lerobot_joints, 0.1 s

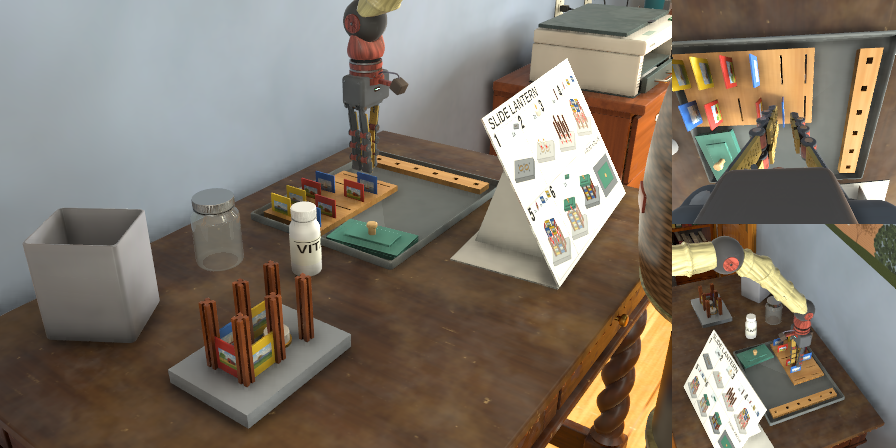R joints 22 56 27 57 1 40 -1, 692 -271 86, 0 1 -100, -38 -93 0, 20. Torso joints 399. Base. Camera 350 1041 629, 27 -85 -45, -96 -28 -3
{"j1.pos": 22.5, "j2.pos": 56.3, "j3.pos": 27.0, "j4.pos": 56.9, "j5.pos": 0.5, "j6.pos": 39.7, "j7.pos": -0.6, "grip.pos": 15, "t1.pos": 399.2, "forward.pos": 0.0, "left.pos": 0.0, "turn_left.pos": 0.0}

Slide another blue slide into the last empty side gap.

{"j1.pos": 22.5, "j2.pos": 56.7, "j3.pos": 27.0, "j4.pos": 56.6, "j5.pos": 0.5, "j6.pos": 39.6, "j7.pos": -0.6, "grip.pos": 15, "t1.pos": 399.2, "forward.pos": -0.1, "left.pos": 0.1, "turn_left.pos": 0.0}
